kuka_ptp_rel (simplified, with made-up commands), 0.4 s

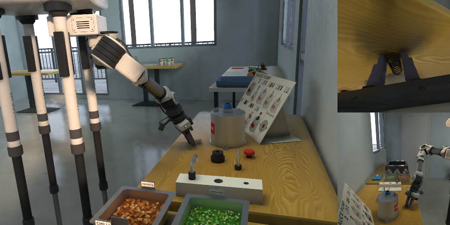R joints 81 98 -130 133 -140 38 -122, 605 -99 15, 41 13 -90, -29 96 0, 28. Torso joints 672. Base. Camera 519 -1324 467, -1 97 -25, 100 0 -5

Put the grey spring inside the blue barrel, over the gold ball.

PTP_REL {A1 0.07, A2 0.82, A3 0.39, A4 0.43, A5 0.70, A6 -0.20, A7 -0.02}
GRIP(20.4)
